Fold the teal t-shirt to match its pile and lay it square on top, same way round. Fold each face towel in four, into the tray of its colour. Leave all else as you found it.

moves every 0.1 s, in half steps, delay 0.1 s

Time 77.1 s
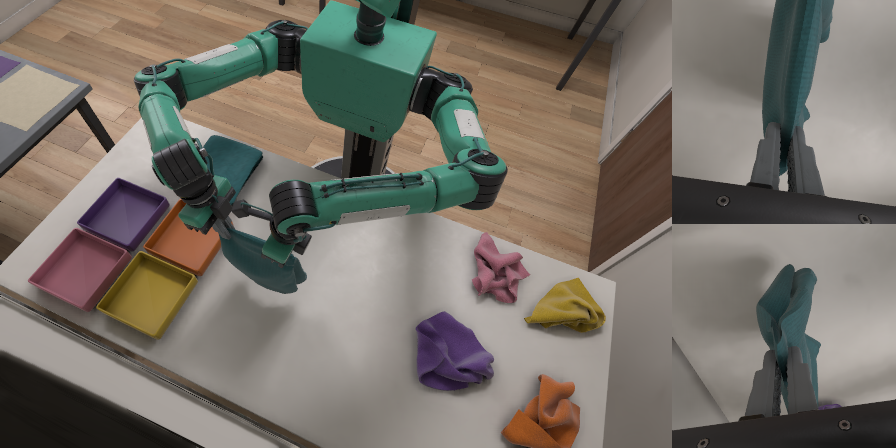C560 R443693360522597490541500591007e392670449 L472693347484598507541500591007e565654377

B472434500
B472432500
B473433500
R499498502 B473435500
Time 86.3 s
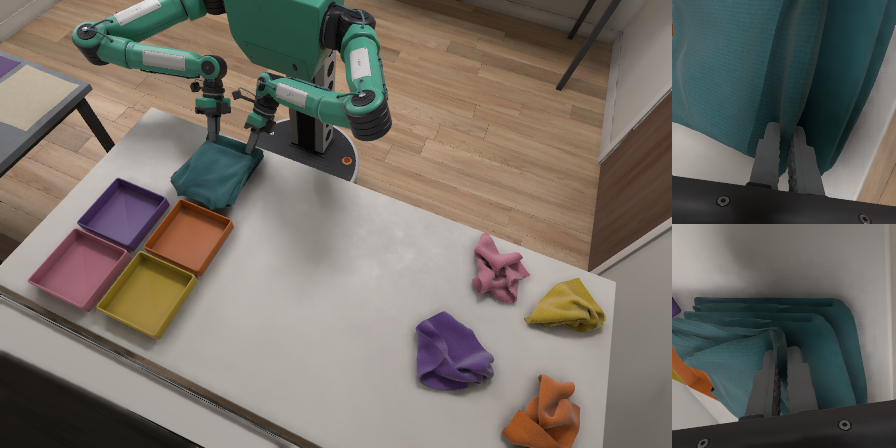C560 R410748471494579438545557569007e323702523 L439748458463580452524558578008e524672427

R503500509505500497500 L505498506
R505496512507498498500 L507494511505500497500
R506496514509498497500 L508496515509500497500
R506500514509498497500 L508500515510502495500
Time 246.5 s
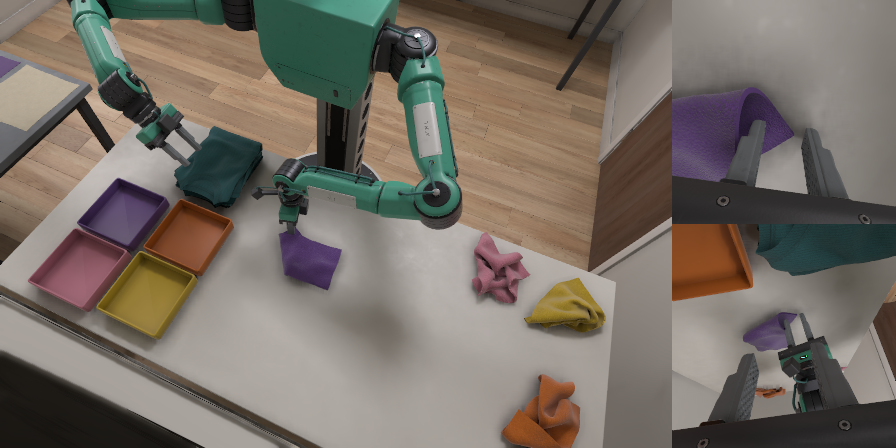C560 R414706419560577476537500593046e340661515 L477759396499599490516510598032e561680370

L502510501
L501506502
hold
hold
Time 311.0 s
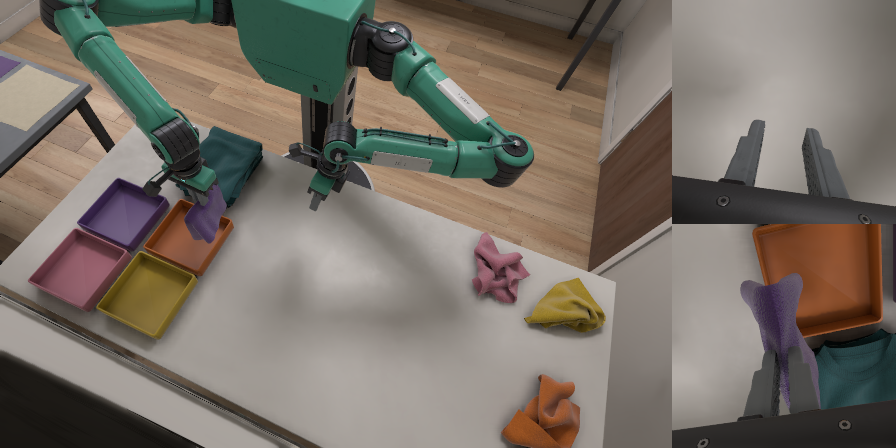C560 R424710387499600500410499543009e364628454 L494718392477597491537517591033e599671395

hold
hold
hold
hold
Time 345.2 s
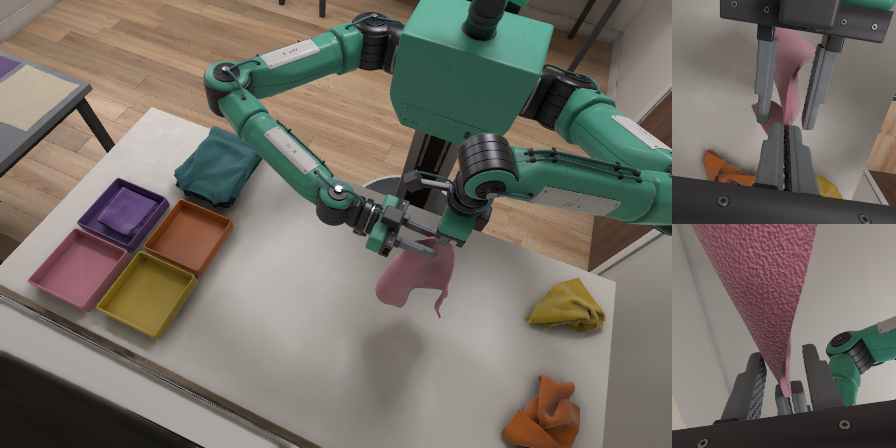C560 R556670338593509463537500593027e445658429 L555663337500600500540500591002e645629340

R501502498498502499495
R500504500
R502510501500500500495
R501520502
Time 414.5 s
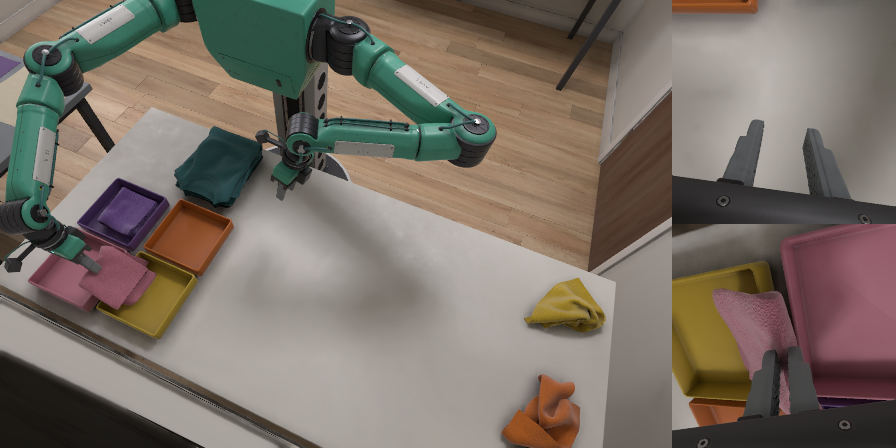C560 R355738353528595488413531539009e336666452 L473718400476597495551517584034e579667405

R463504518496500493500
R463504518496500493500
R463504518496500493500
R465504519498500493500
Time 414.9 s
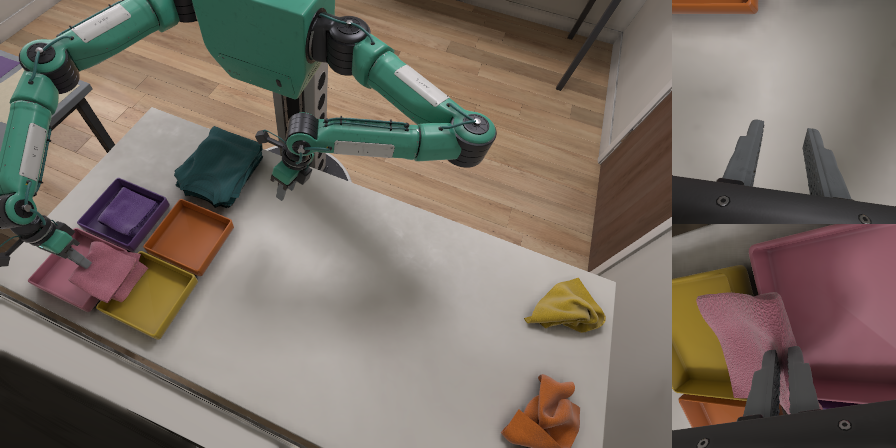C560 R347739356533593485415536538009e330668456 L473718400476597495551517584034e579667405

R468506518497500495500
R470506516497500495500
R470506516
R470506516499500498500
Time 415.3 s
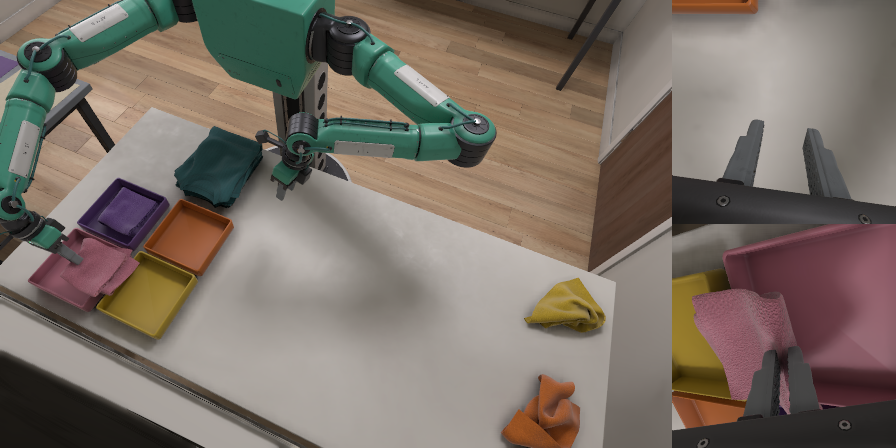C560 R340741359536592484416539537008e327670459 L473718400476597495551517584034e579667405

R470508516499500496500
R472508517499500496500
R472508517499500496500
R471508514497500497500
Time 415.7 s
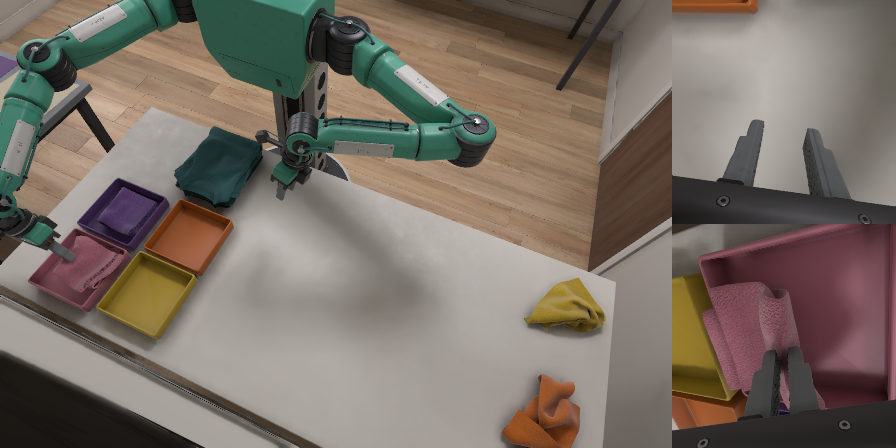C560 R334743362538591484417541537008e325672462 L473718400476597495551517584034e579667405

R476512512
R485518510
R489522509
R489522509
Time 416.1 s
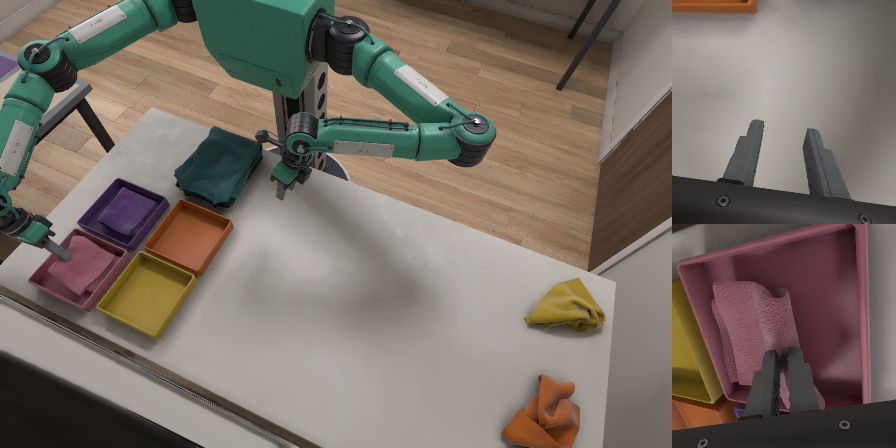C560 R330748364539591483417542537008e324675463 L473718400476597495551517584034e579667405

R492518506
R499516502
R506514502
R506514502
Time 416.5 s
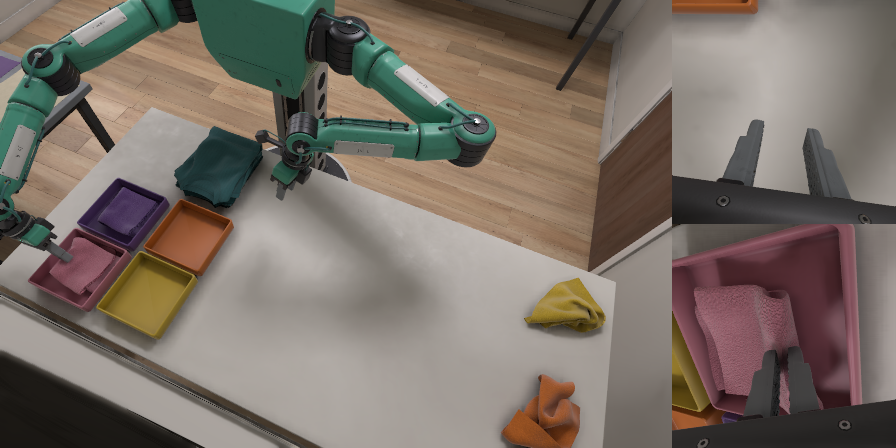C560 R329751364539591483417542536008e325677463 L473718400476597495551517584034e579667405

R504514501
R504514501
hold
R501504502
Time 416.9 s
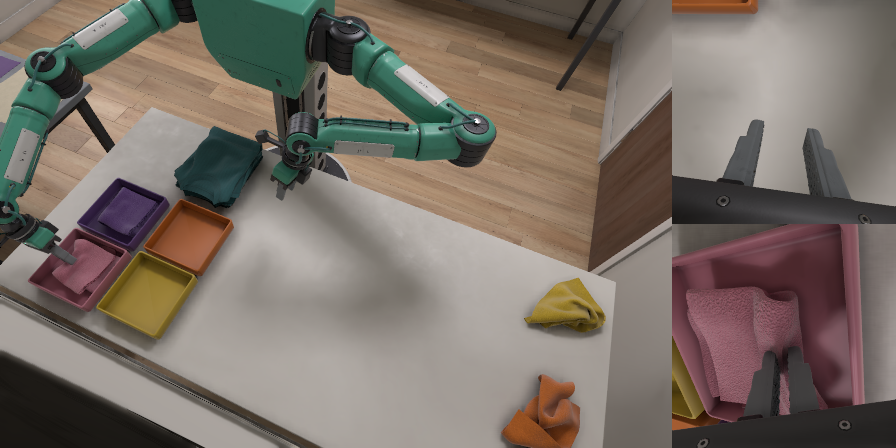C560 R330753364539591483417542537008e326679462 L473718400476597495551517584034e579667405

hold
hold
R506486500503500505500
R511468499507500512500
R516456496508500517500
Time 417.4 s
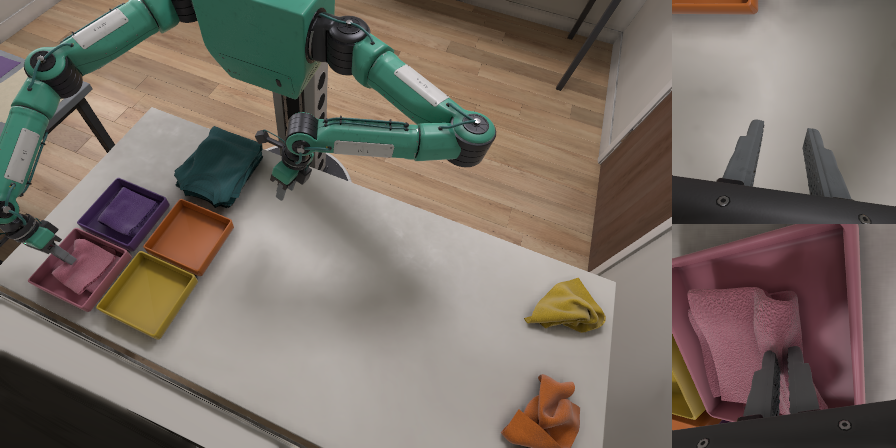C560 R331751363535592485415538537008e326676462 L473718400476597495551517584034e579667405

R513454498508500517500
R511454497508500517500
R511454497506500514500
R515450498507500512500
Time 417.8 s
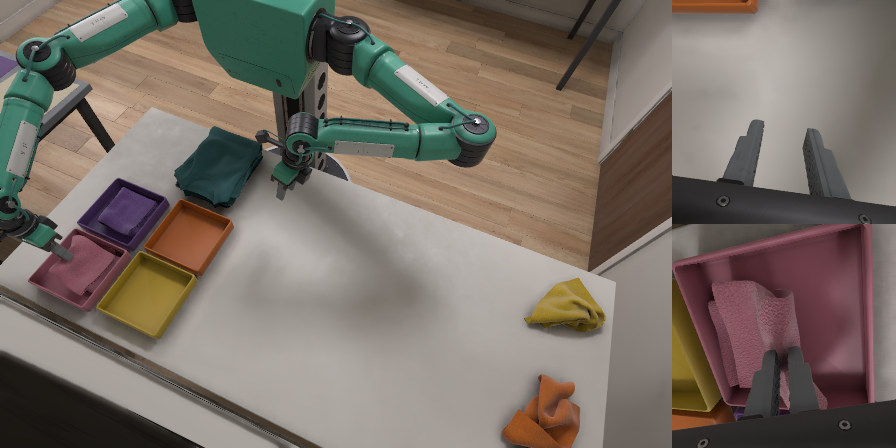C560 R334741362523597490411525539008e327668459 L473718400476597495551517584034e579667405

R519448499505500510500
R519446499503500509500
R519446499503500509500
R519444499503500509497
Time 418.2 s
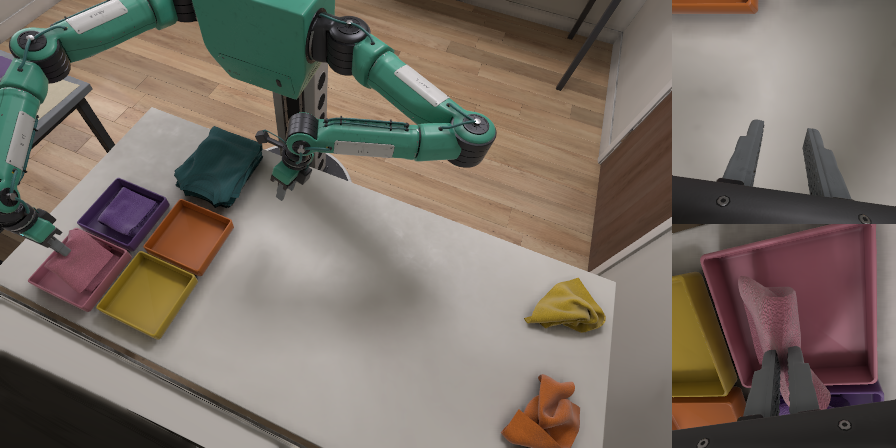C560 R338730361516598493410518540008e328660458 L473718400476597495551517584034e579667405

R519446499503500509500
R519446499505500510500
R519446499505500510500
R519446499503500509500
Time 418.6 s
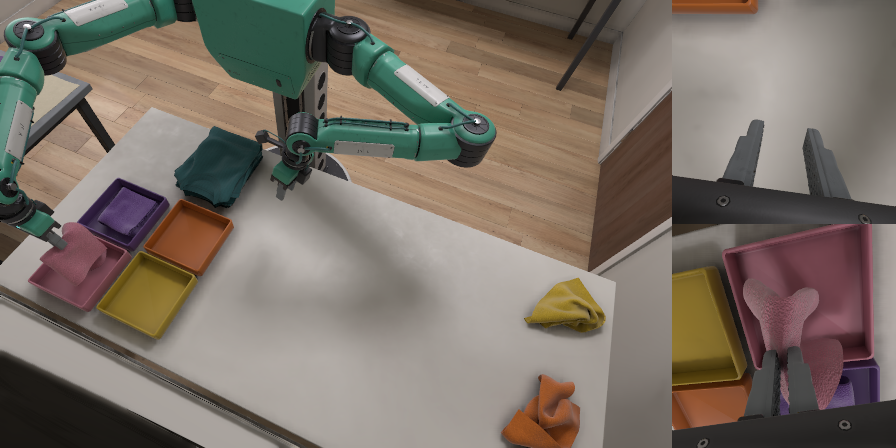C560 R341720361510599496409511541008e331653456 L473718400476597495551517584034e579667405

R522448502504500507500
R533464516503500505500
R543482531503500505500
R546492541
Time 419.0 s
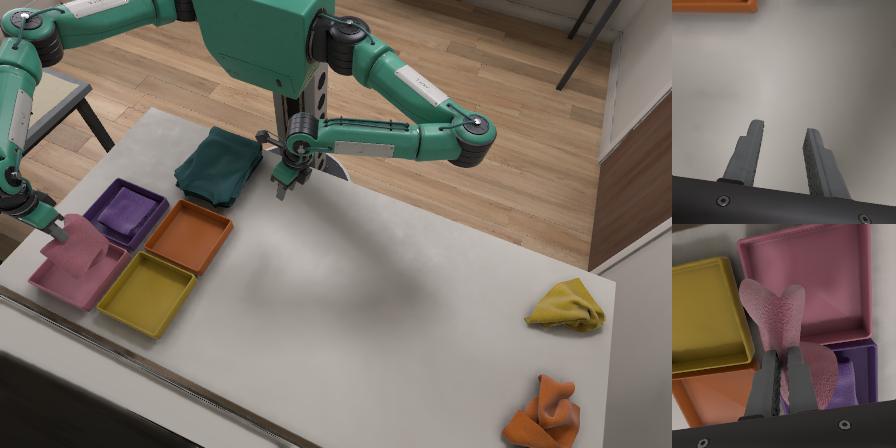C560 R349712364505600498409506541008e331648457 L473718400476597495551517584034e579667405

R548492541501500502500
R548492541501500502500
R550490542
R552492543501500502500
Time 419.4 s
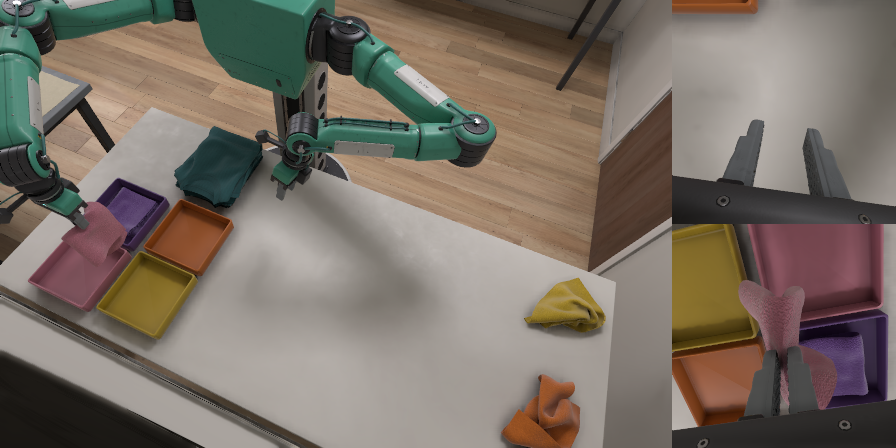C560 R359711372504600498409504541008e328644461 L473718400476597495551517584034e579667405

R550490542501500502500
R549492540
R549492540503500503500e501484502
R550490542e504480501
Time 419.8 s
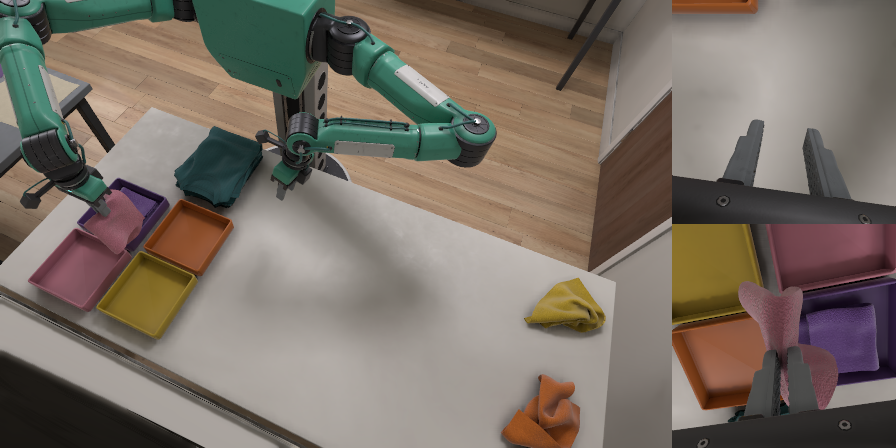C560 R371710381502600499409502541008e327640463 L473718400476597495551517584034e579666405

R550490542e507480498
R550492542501500502500
R547492539
R530494526
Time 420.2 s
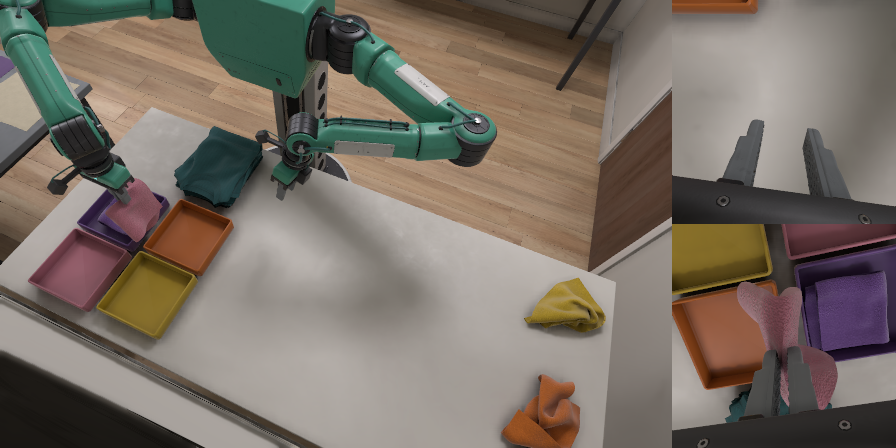C560 R380708388500600499409501541008e328636464 L473718400476597495551517584034e579666405

R509498511502500501500
R499498502
hold
hold
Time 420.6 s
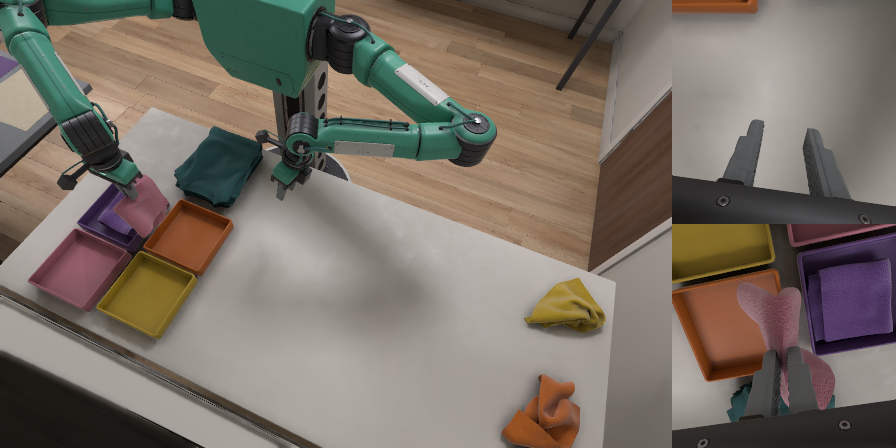C560 R381708389500600500409500541008e328636464 L473718400476597495551517584034e579666405

hold
B500504500
B499513500
B498522500
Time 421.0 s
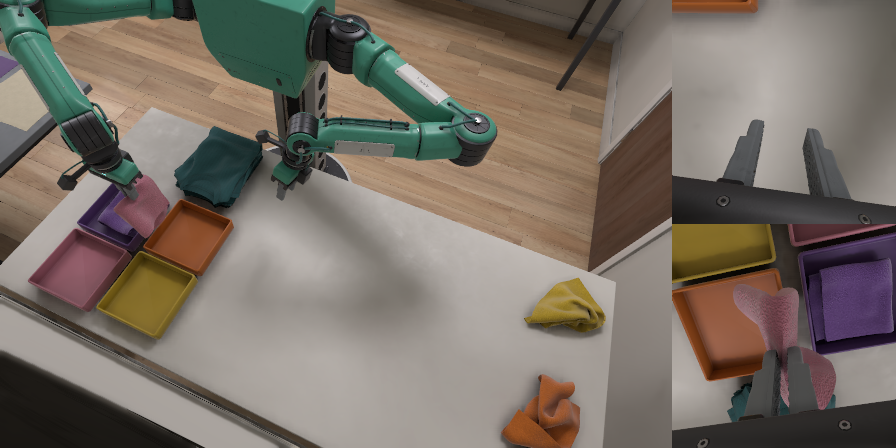C560 R382708388501600500409501541008e330636463 L474718399477597495552517584034e581666404

B497531499
B496540499
B496547499
B495554500
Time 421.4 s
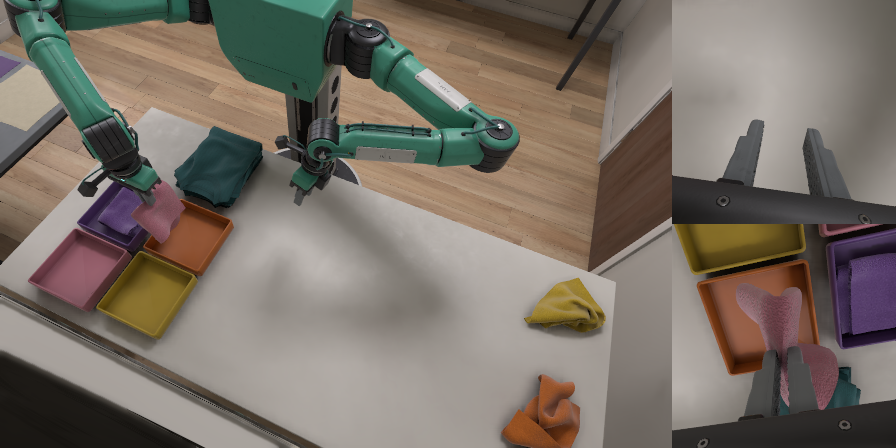C560 R400708383500600500409500541008e345636458 L492718393476597495552517584034e596666399

B495559500
B494565499
B494568499
B493571500
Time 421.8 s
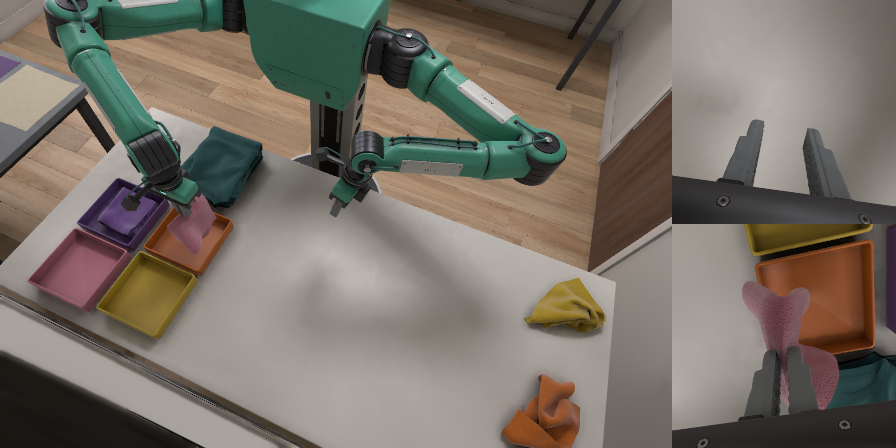C560 R423708375500600500409500541008e370636450 L515718385476597495552517584034e621666390

B494571500
B494572499
B494570499
B494566499
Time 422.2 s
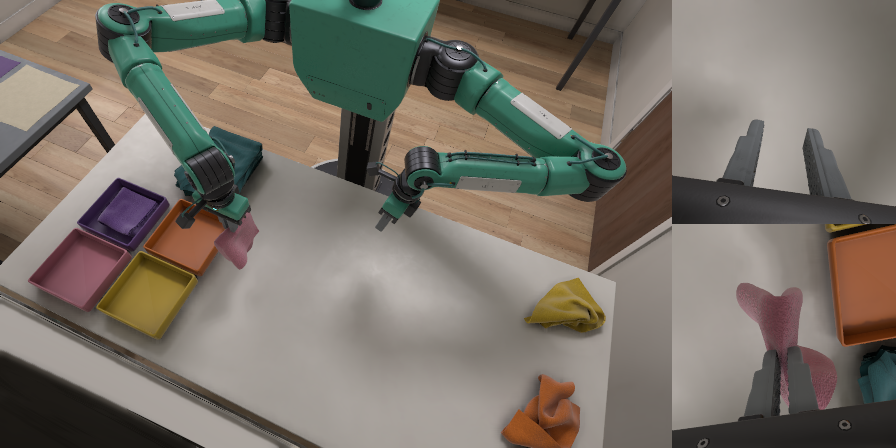C560 R452708365500600500409500541008e399636441 L544718375476597495552517584034e649666380

B494563500
B495558500
B495552500
B496545499
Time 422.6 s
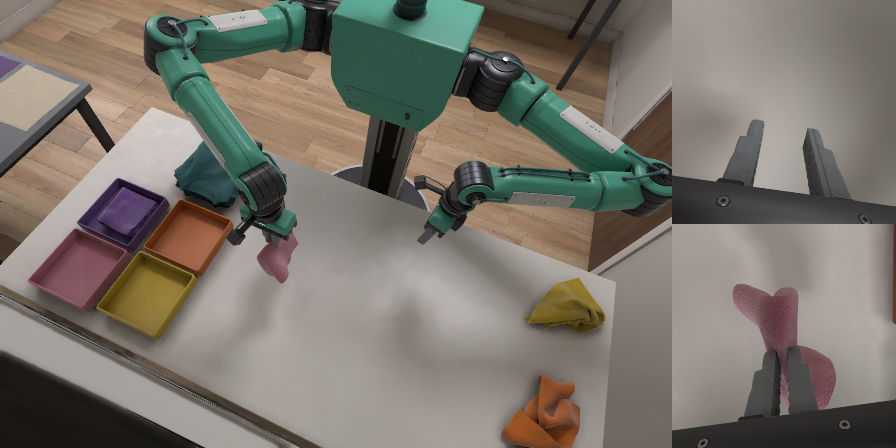C560 R475708357500600500409500541008e422636433 L567718368476597495552517584034e673666372

B497537499
B498528500
B498519500
B499510500
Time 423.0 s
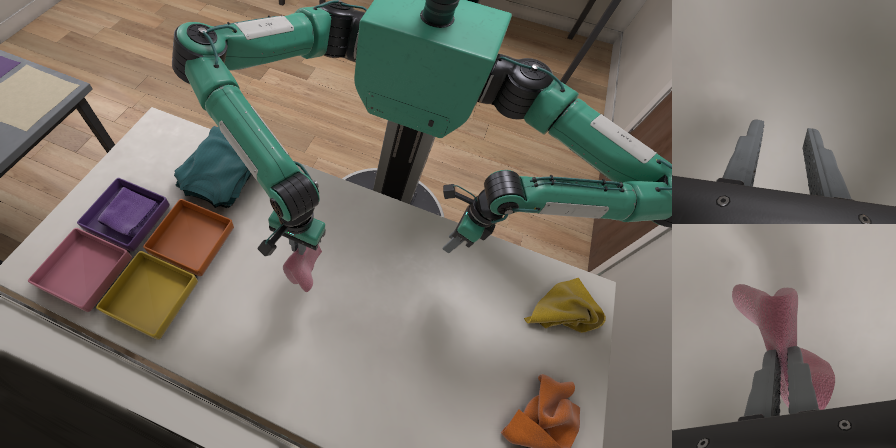C560 R487708353500600500409500542008e434636429 L580718363476597495552517584034e684666368

hold
hold
hold
hold
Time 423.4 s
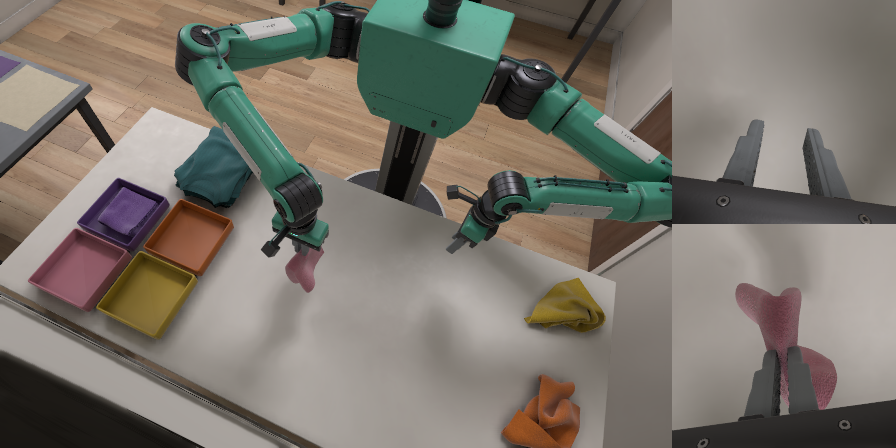C560 R487708353500600500409500542008e435636429 L579718363476597495552517584034e685666368

hold
hold
hold
R502516509
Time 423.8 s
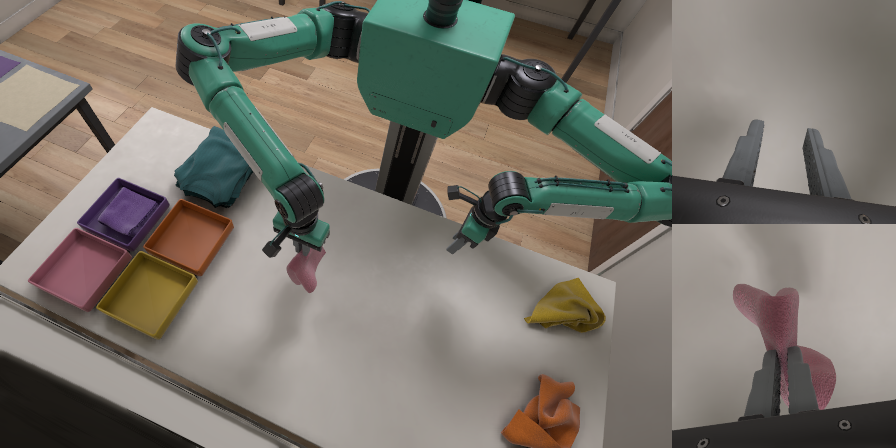C560 R488708353500600500409500541008e435636429 L580718363476597495552517584034e686666368

R508534515
R513544519
R513540519499498502500
R511542518
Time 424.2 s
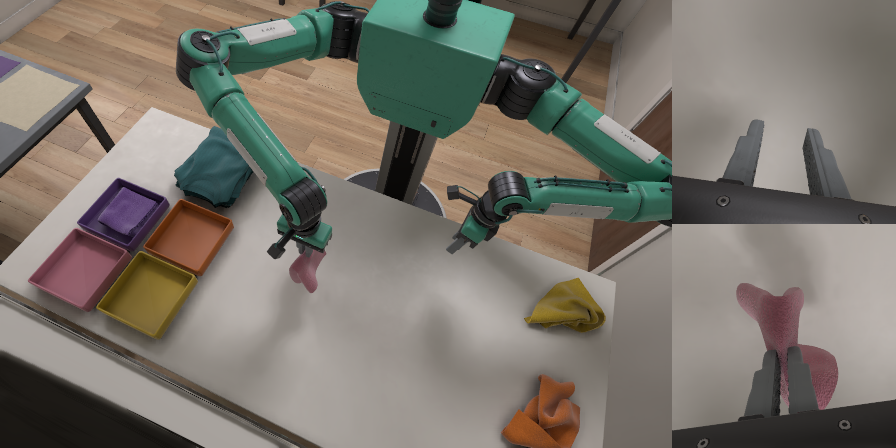C560 R490716356500600500409500541008e434639428 L580718363476597495552517584034e685666368

R512540516
R511534512501500502500
R513528504503500505500
R515526500502500507500
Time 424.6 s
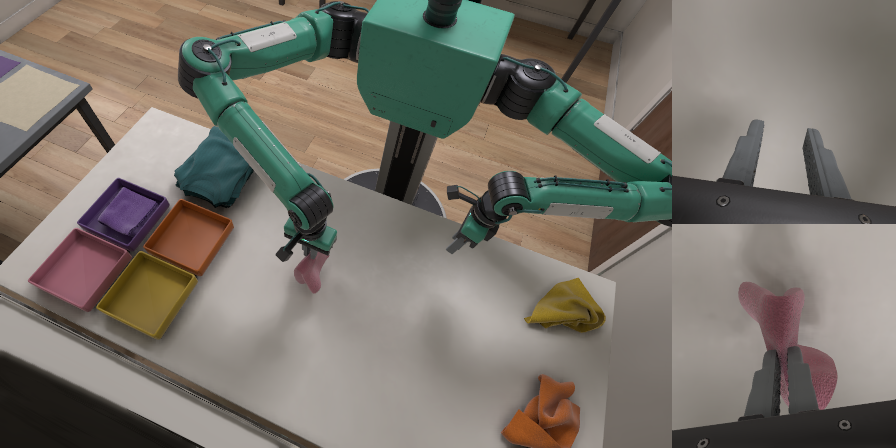C560 R493725358498600501409497541008e435643426 L579718363476597495552517584034e685666368

R515526500504500507500
R520524497503500509500e535504467
R525524493503500509500e540504464
R530524490503500509500
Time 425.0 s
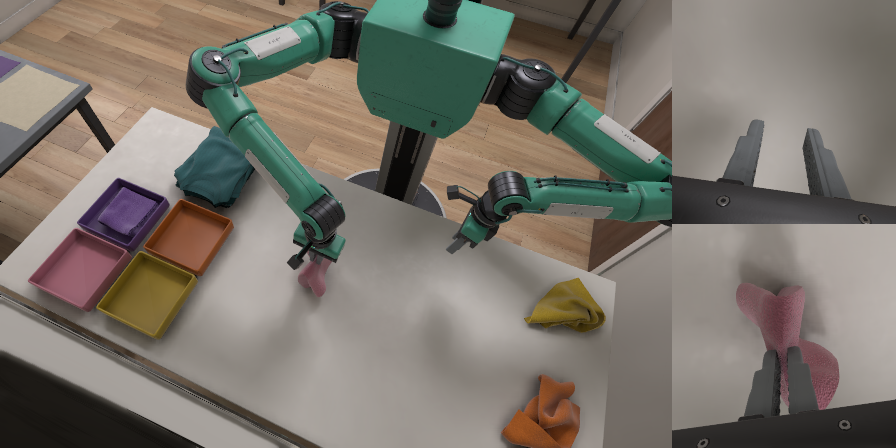C560 R497730357492600504409492541008e442644420 L580718363476597495552517584034e685666368

R530526490503500511500
R530526490503500511500
R530524490505500510500
R530524490505500510500
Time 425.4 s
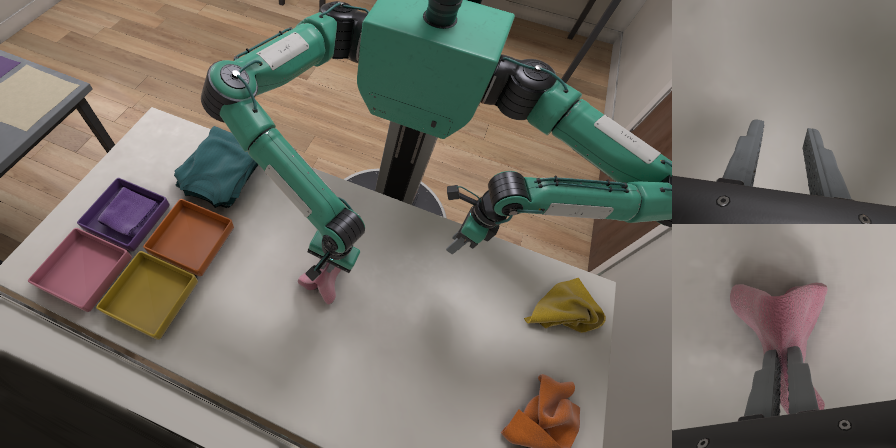C560 R503736354485599507410484540008e451646412 L580718363476597495552517584034e685666368

R530524490503500511500
R529524492503500511500
R528522490503498509500
R528520490504500507500
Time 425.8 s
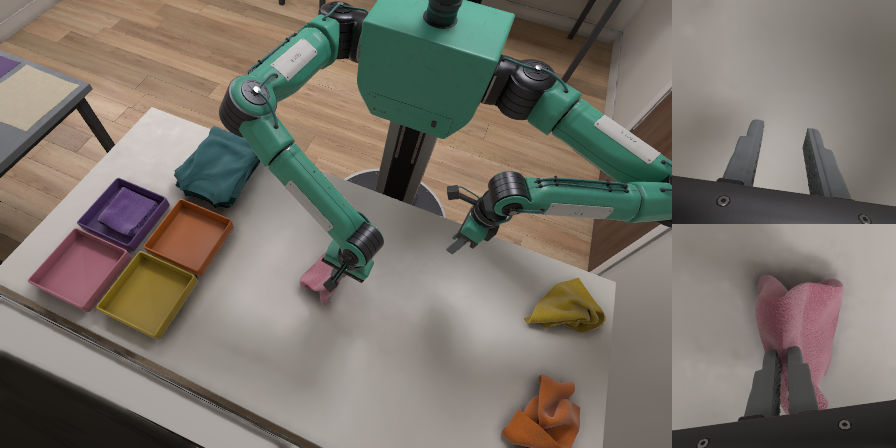C560 R510741351478597510411476539007e460650406 L580718363476597495552517584034e685666368

R528520490503500509500
R528520490503500509500
R530520490503500509500
R530520490503500509500
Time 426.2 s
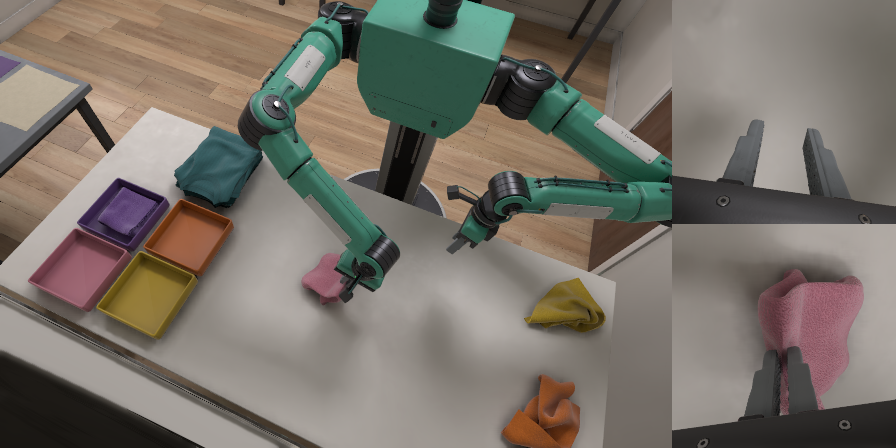C560 R516746349472595513413469539007e470654401 L580718363476597495552517584034e685666368

R528520490502500509500
R523516492500500506500
R521514494501500504500
R518512495
